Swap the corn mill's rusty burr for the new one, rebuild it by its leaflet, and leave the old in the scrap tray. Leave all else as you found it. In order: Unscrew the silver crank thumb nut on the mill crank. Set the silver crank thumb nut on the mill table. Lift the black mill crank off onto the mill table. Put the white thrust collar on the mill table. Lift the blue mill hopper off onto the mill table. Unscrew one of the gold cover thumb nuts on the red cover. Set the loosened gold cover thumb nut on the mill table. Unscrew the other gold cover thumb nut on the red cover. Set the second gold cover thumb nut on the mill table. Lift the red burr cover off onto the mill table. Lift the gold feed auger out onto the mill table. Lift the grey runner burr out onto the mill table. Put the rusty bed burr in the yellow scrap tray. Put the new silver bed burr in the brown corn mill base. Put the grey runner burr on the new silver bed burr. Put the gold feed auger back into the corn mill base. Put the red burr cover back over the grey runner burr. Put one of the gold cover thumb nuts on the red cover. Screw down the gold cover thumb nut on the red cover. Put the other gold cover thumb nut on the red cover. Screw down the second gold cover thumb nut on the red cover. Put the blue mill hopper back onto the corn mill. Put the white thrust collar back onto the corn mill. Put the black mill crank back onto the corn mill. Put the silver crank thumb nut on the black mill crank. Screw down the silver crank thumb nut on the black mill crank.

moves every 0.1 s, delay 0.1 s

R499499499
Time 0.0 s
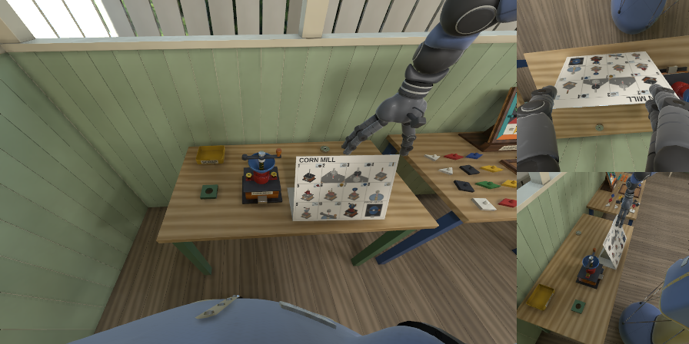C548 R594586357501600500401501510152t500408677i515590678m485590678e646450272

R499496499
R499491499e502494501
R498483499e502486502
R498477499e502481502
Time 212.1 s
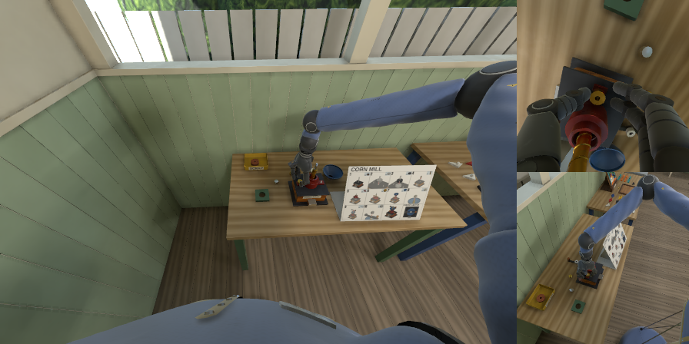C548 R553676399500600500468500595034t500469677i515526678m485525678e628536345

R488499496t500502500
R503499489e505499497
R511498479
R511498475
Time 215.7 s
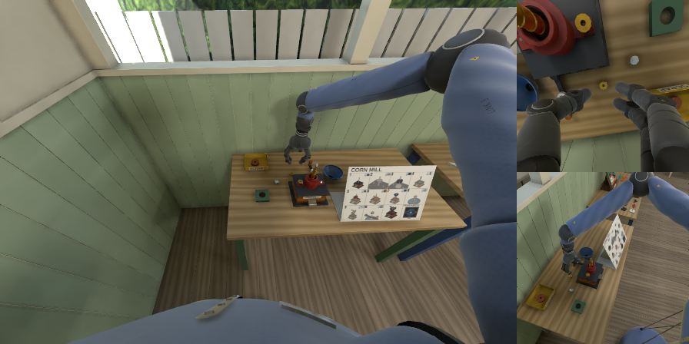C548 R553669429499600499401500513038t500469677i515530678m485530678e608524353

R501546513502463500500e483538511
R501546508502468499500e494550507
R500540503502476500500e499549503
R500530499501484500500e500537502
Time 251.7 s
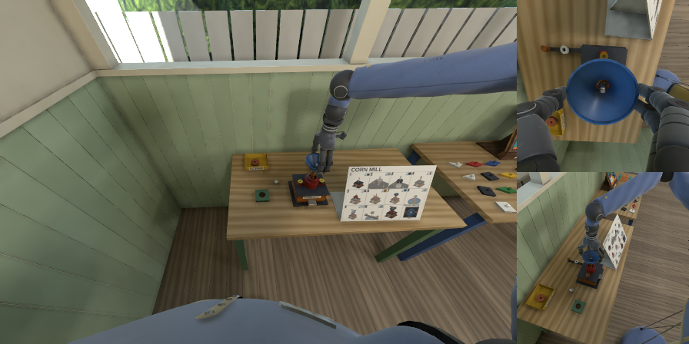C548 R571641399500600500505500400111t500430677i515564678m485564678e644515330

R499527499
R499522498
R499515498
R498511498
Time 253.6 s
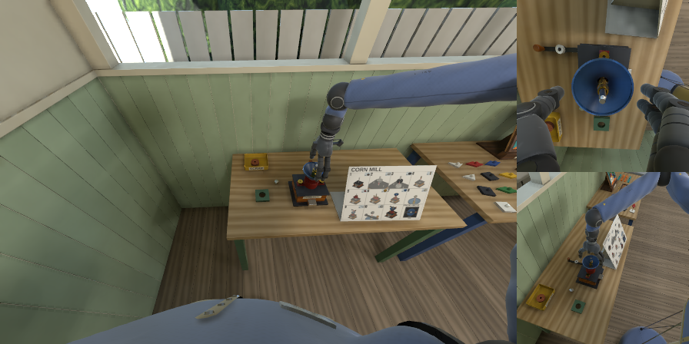C548 R571649399500600500504500400130t500421676i515574678m485574678e643520332

hold
hold
R502488508500493500500t500506500i500495500m500496500
R507480519500485500500t500513500i500487500m500488500e494488502
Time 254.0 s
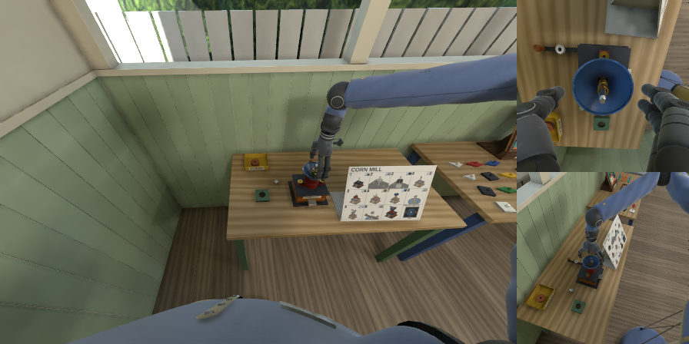C548 R571649398500600500505500400131t500422676i515576678m485576678e643520331

R512484532500476501500i500487500m500488500e486484507
R516495541499468502500t500508500i500487500m500488500e480488512
R518503544499463502500t500504500i500487500m500488500e477496516
R517510541500461501500t500504500i500487500m500488500e474501519
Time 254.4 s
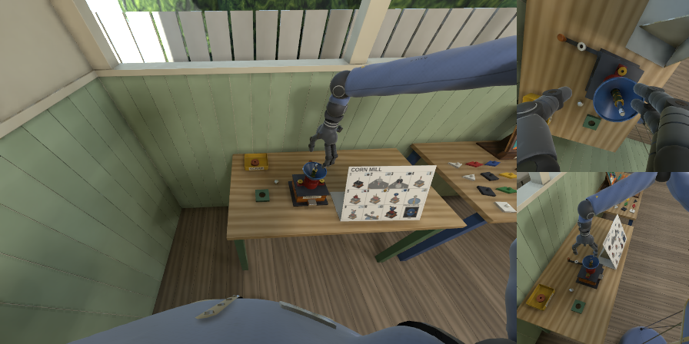C548 R577644414497600498544499410103t500435676i515560678m485562678e638514334

R515517537500461501500t500506500i500487500m500488500
R513523534500460501500t500509500i500488500m500488500
R512531531499459501500t500510500i500488500m500488500
R510540527499458501500t500509500i500488500m500488500
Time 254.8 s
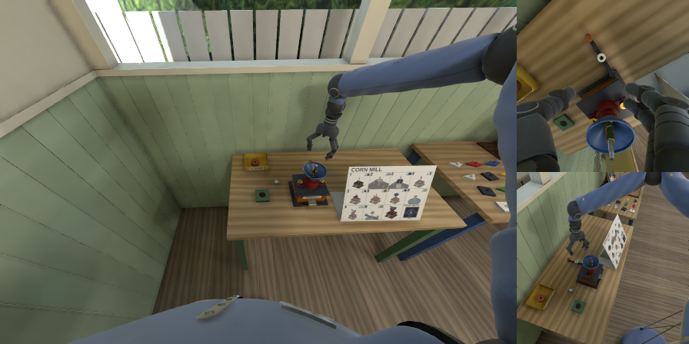C548 R584653430497600494587500451080t500443676i515545678m485547678e625515343

R507548521500462500500t500510500i500488500m500488500e465535525
R504551513500469500500t500512500i500495500m500490500e479548518
R502551505500479500500t500512500i500495500m500495500e490558512
R501549499501491499500t500512500m500497500e499561505
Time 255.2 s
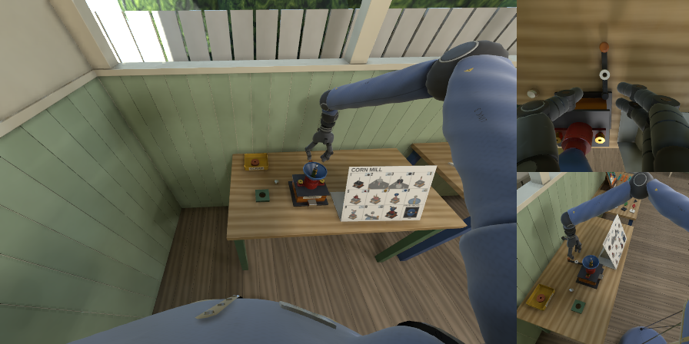C548 R588673439499600490600501501055t500456676i515534678m485533678e612528352

R499542497t500502500i500497500m500497500e499548504
R499534497t500512497i500488497m500488497
R498522498501500500500t500502500i500499500m500499500
R498509498t500512498i500494499m500493499
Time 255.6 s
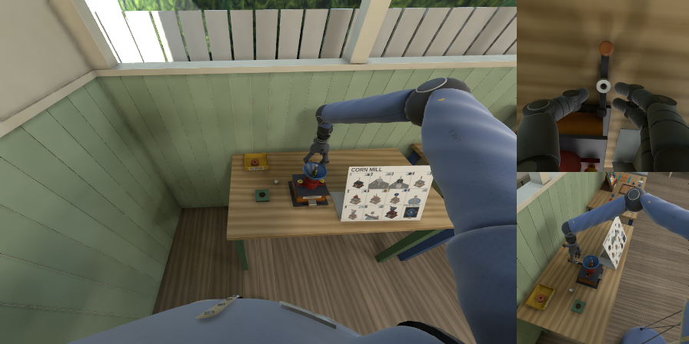C548 R588690438500600491600500505036t500467675i515526677m485526677e611547354

Rt500499501i500506501m500505501
Rt500499501i500505501
Ri500505501
hold
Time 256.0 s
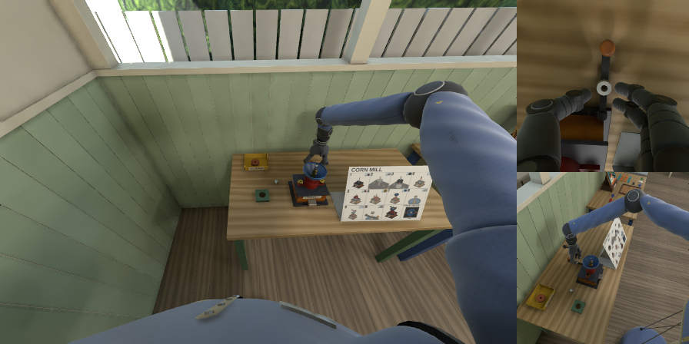C548 R588692438500600491600500506037t500469676i515529677m485528678e611549354

R499500499t500503500i500497500m500497500
R498506499t500504500i500496500m500496500
R498511499t500504500i500496500
R498513499t500504500i500496500m500496500
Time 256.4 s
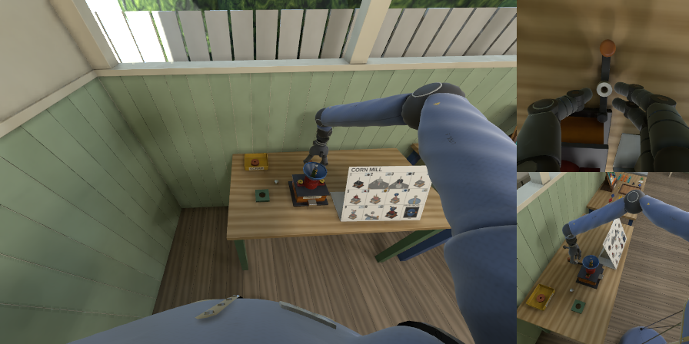C548 R588694438500600491600500506034t500471676i515528678m485527678e610550354

R499511499t500504500i500496500m500496500
R499507499t500504500i500496500m500496500
R500504499t500504500i500496500m500496500
Rt500504500i500496500m500496500
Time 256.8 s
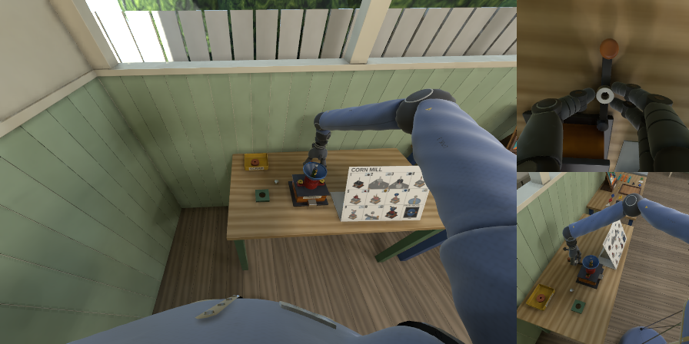C548 R588699439500600491600500506025t500476676i515523678m485523678e609554355

R499499498t500504500i500496500m500496500
Rt500499500i500501500m500501500
Rt500504498i500497499m500498499
Rt500508497i500494498m500494498
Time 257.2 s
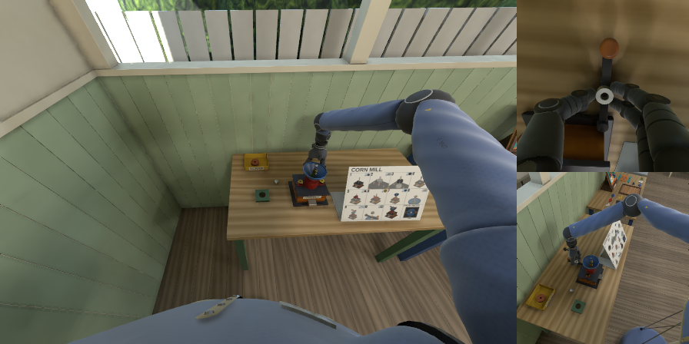C548 R588699439500600491600500506022t500477677i515522678m485522678e609554355

Rt500512496i500491497m500491497
R499496499
R499484499i500491497
R500469499500501500500i500490497
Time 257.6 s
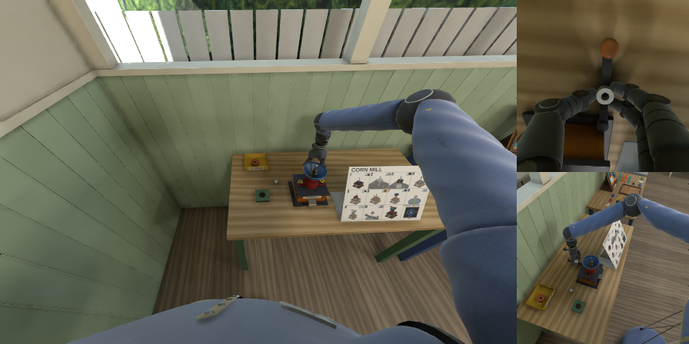C548 R588698438500600491600500506019t500479676i515522678m485520677e609554354

R499457499500505500500
R498449498500510500500
R497442494501520500500
R495437490501529500500
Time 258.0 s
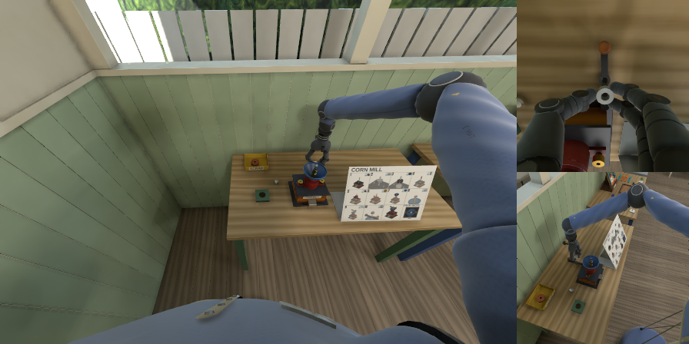C548 R587680438500600492600500494019t500479676i515521678m485520677e614543352

R492437483501535500500
R488439478501539499500
R485445473501541499500e528488481
R483453469500539499500e526495482
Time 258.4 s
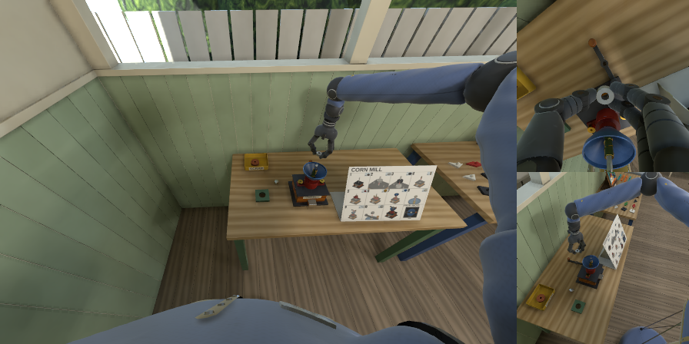C548 R583654431498600497583500444019t500479676i515521678m485520677e629530343

R481459465500538499500e521493484
R477465461500537499500
R474472456499535499500e514489487
R473482452499532499500e506476490
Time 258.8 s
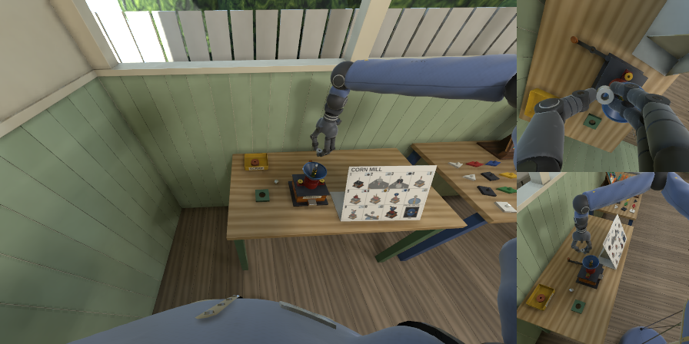C548 R575637415498600501540501408019t500479676i515521678m485520677e641526335

R475495456499526499500e499472494
R482508468499518499500e495486500
R489513482498511500500e498501502
R495509493e499504502
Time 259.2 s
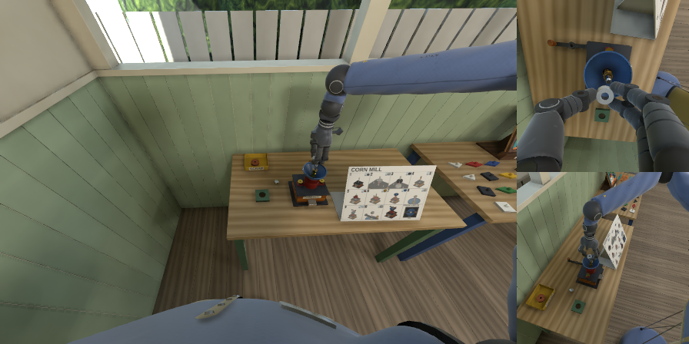C548 R567637400501600501507501400019t500479676i515521678m485520677e642516332

Re500503501
hold
hold
hold
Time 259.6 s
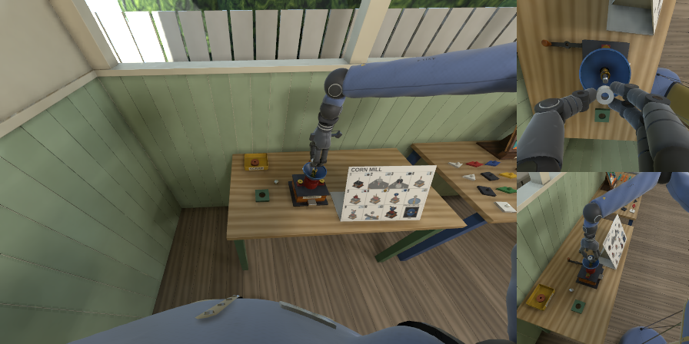C548 R566639399500600500505500400019t500479676i515521678m485520677e641517332

R506501499500500499500
R513504500499500497500
R512506500
R505506499
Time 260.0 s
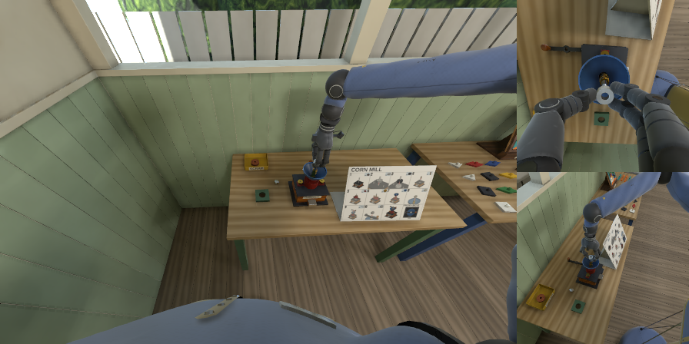C548 R570640399502600499505499400019t500479676i515521678m485520677e642517332

R501506498
R499505499
R498502499
R498500499
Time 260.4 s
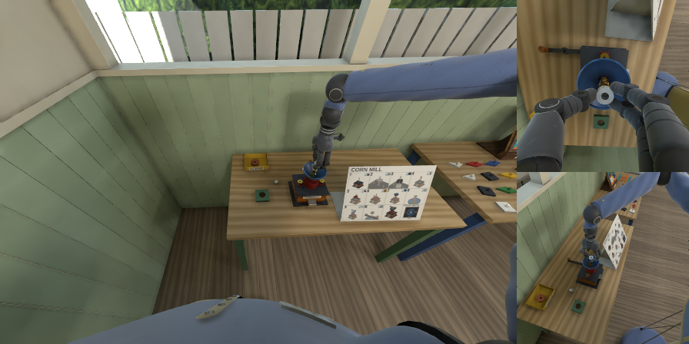C548 R571643399502600499505499400019t500479676i515521678m485520677e642519332

hold
hold
R499503499
R499508499
R499510499
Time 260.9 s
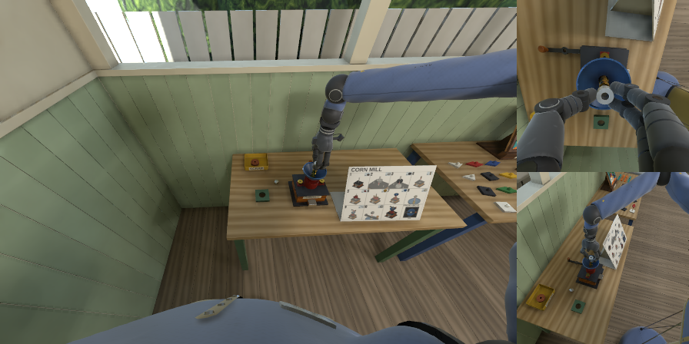C548 R571644399502600499505499400019t500479676i515521678m485520677e642520332

R499510499
R499510499
R499509499
R498505499
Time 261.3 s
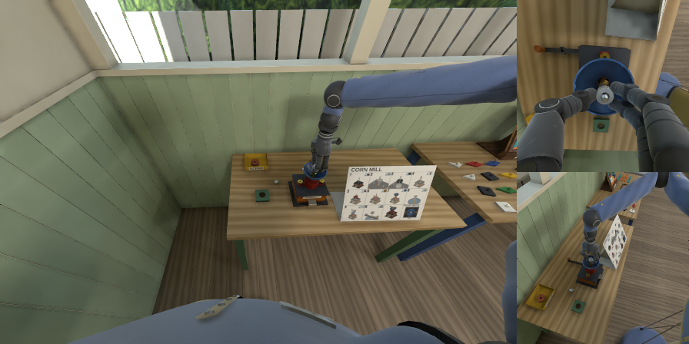C548 R571649399502600499505499400019t500479676i515521678m485520677e642523333

hold
hold
hold
Rt500505498i500495498m500496499
R499497499t500501500i500499500m500500501
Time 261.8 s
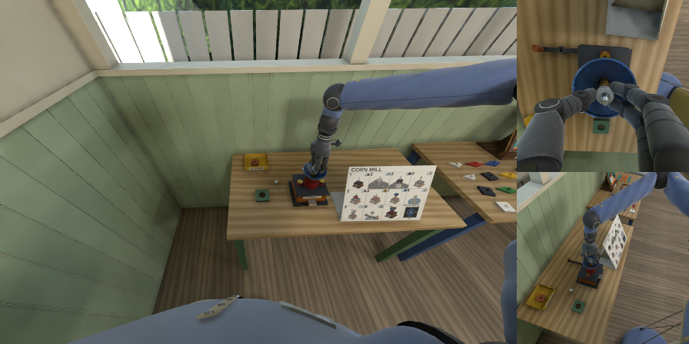C548 R571651399502600499505499400019t500479676i515521678m485520677e642524334

Rt500499500i500502500m500502500
R499495499t500497500i500503500m500503500e499497500
R499484499t500496500i500504500m500504500e500491498
R499472499t500492500i500507500m500508500e502485495
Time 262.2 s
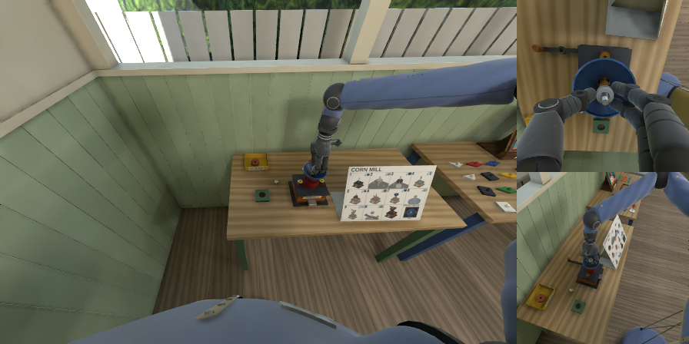C548 R571650399502600499505499400023t500477676i515523678m485522678e642523333

R500462501500497500500t500492500m500507500
R503459507500492500500
R509472524500485501500i500502500m500503500
R516492541500477501500
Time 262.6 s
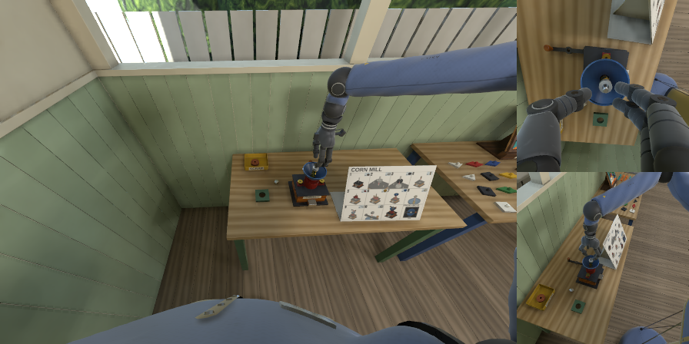C548 R571638400502600499509499400037t500469676i515529678m485529678e642515331

R519515546499471501500e482506516
R518531544499467502500e479514520
R515542538500464502500e478519521
R514546533500463502500
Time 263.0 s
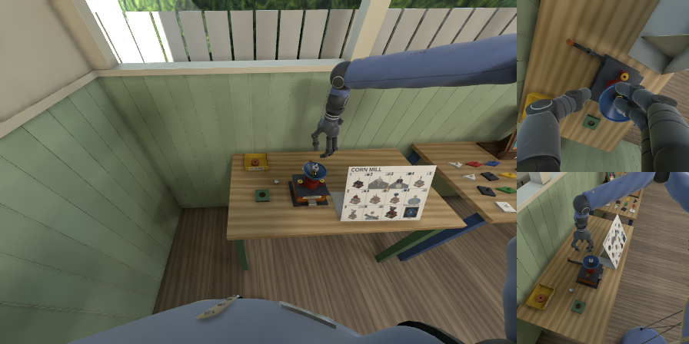C548 R579640419499600498549498413040t500468676i515531678m485531678e635516336

R512549527500462502500
R510552524500462501500
R508556520500464501500e474547522
R505557516499466501500e483564517
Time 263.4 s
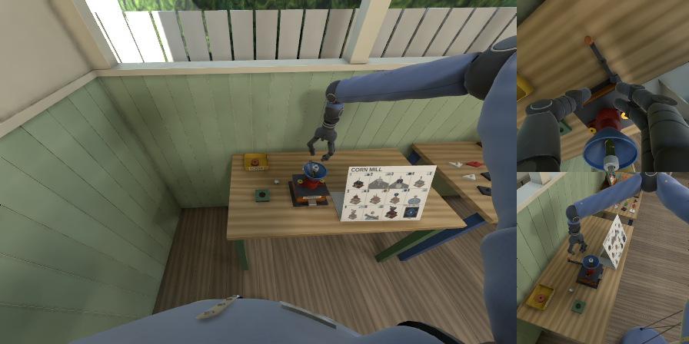C548 R584659431497600495585499447040t500468676i515531678m485531678e623526346

R504557509500471500500e484562512
R503553505500477500500
R500541502500483500500
R499528500501489499500
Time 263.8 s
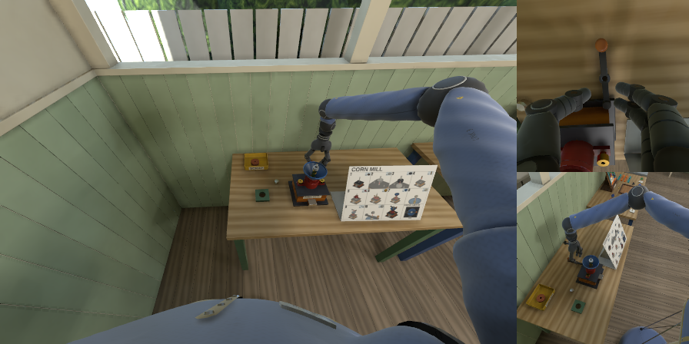C548 R587682437499600491600500491040t500468676i515531678m485531678e615547352

R498515499501494499500
hold
hold
hold
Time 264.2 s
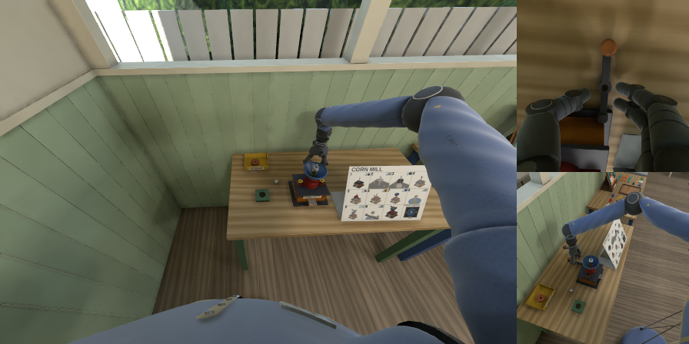C548 R588693438501600491600500506040t500468676i515531678m485531678e612552354

R500506498t500503500i500496500m500496500
R500513498t500504500i500495500m500495500
R499515498t500504500i500495500
R498512499t500504500i500495500m500495500
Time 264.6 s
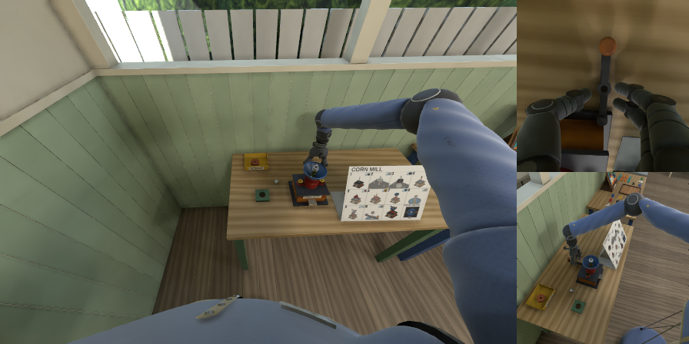C548 R588696438501600491600500505035t500470676i515528678m485528678e611554354

R499508499t500504500i500495500m500495500
R499504499t500504500i500495500
Rt500504500i500495500m500495500
R498500498t500504500i500495500m500495500
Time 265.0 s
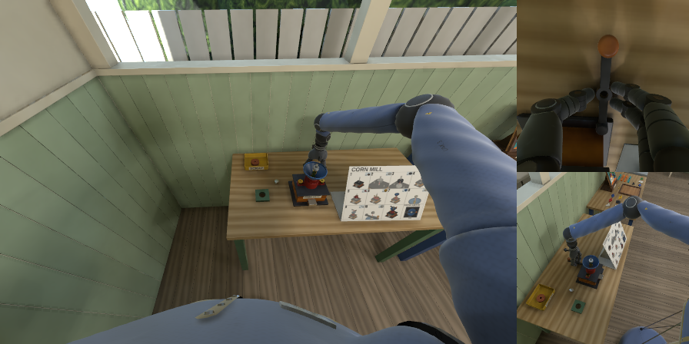C548 R588700438501600491600500505025t500475676i515522678m485523678e610557354

Rt500504500i500495500m500495500
Rt500499500i500500499m500499500
Rt500508498i500493498m500494498
R499500498t500517493i500486495m500488495
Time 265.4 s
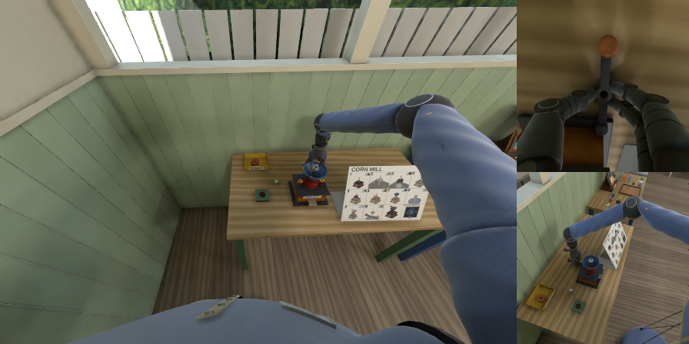C548 R588701438501600492600500505020t500477677i515521678m485519678e610557354

R499498499t500523490i500481493m500482493
hold
Rt500522490i500481493
R499494501
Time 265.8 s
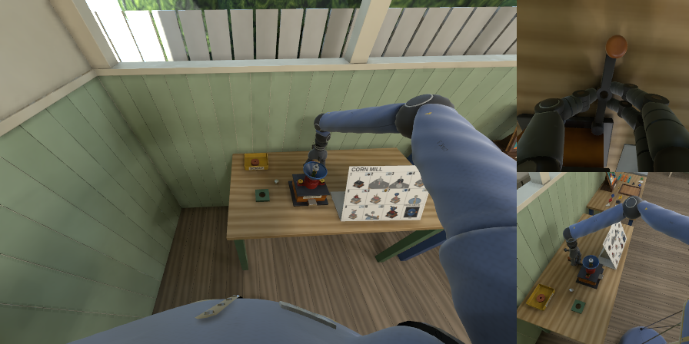C548 R588701438501600491600500506015t500480675i515519678m485516677e610557354

R499488505i500480493
R499480513
R498473517
R498468513
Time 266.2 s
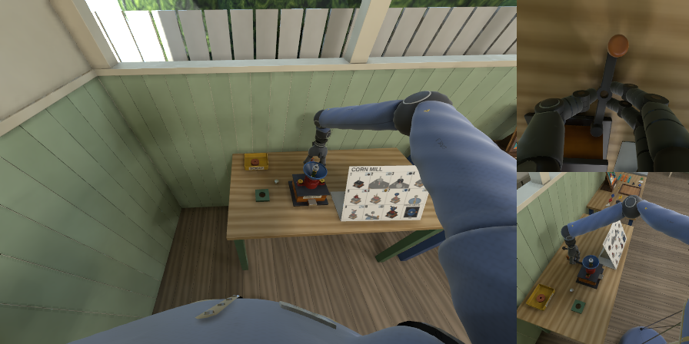C548 R588697441501600491600500506015t500480675i515520678m485516677e608555355

R499466504
R500462499
R500457499
R500455499
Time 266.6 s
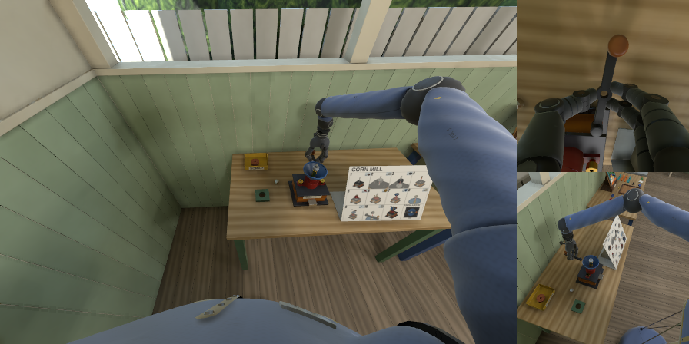C548 R588681444501600492600500505015t500480675i515520678m485516677e608546355

R499455499
R498453498499504500500
R497452494500510500500
R493451483501521500500
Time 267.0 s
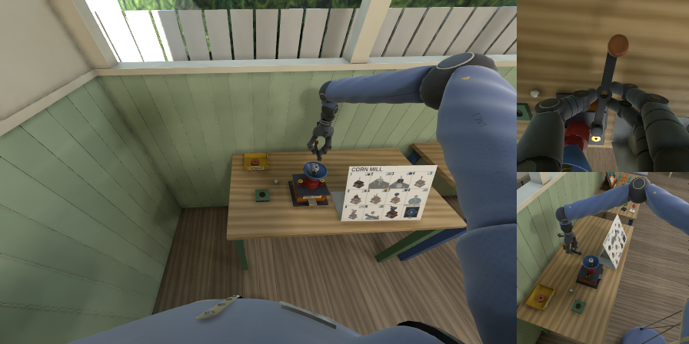C548 R587661444500600492600500501015t500480675i515520678m485516677e612534353

R489452472501531500500
R485458464501537500500
R483466461501539500500
R482473461501538499500t500521491i500479491m500486494
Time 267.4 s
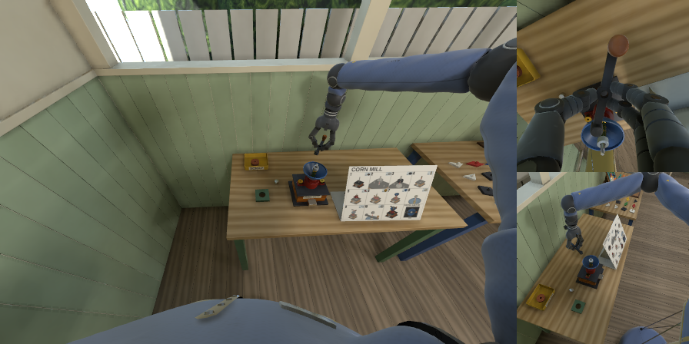C548 R582643432498600496590500456015t500480675i515520678m485516677e627524344

R482478461500538499500e525499483
R481482460500538499500e522499484
R480485458500537499500
R479491455500535499500e514498488
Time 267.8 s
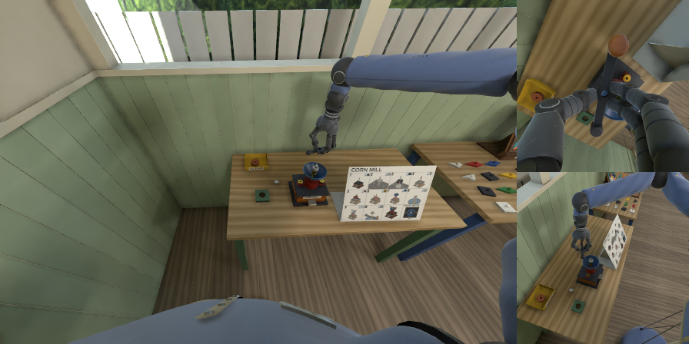C548 R575635415498600499552501415014t500480675i515520678m485515677e640523335

R478496453500533499500e507483490
R481503457499528499500e501481494
R486511470499520500500e499494499
R492514483499512500500e500508502
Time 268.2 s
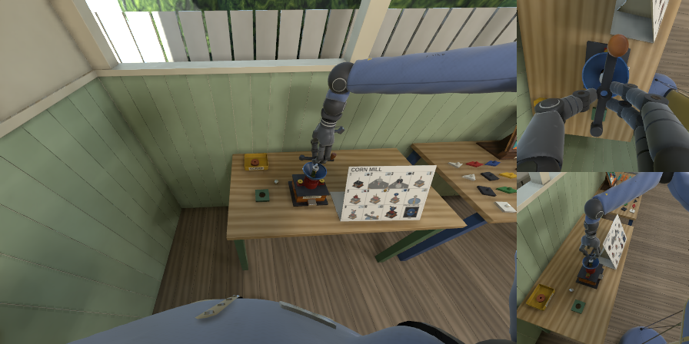C548 R567635398500600501510501401014t500480675i515520678m485515677e644517330

R497508494e500508502
hold
hold
R498497498
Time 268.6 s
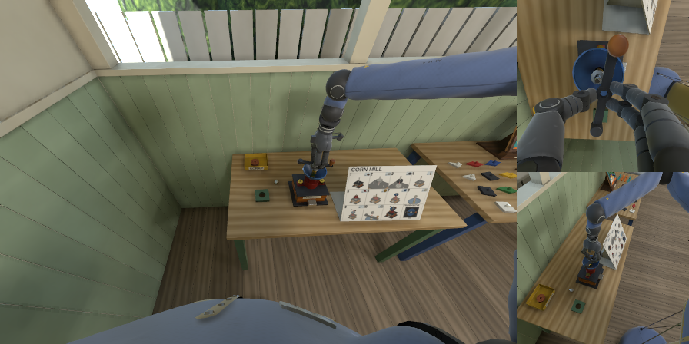C548 R566639395500600500503500400014t500480675i515520678m485515677e644518330

hold
hold
R502499502499497498500
R505500505499493497500m500487495
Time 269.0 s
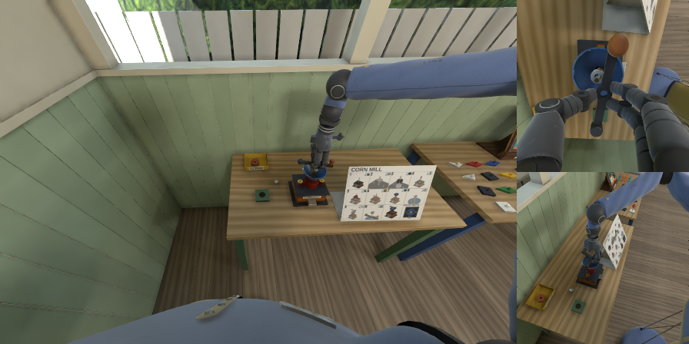C548 R567639395500600500504500400014t500480675i515520678m485515677e644518330

R506501507500491496500
R506502506501491495500e488491507
R504503504501494496500e488487506
R502503501500497498500e491490504
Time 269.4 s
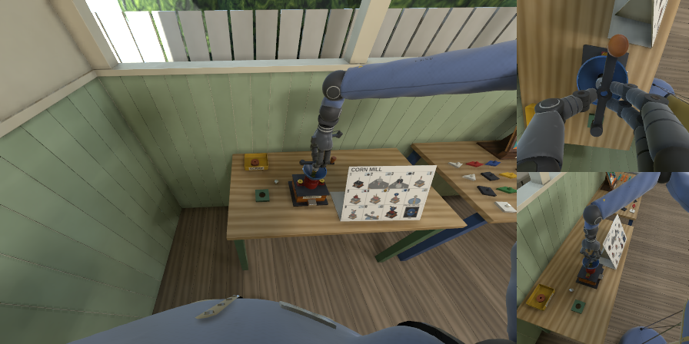C548 R570640398506600500516499401014t500480675i515520678m485515677e640516332

R500504499500499499500e495498503
R499505499e499504502
R499503499e500505502
Re500503501
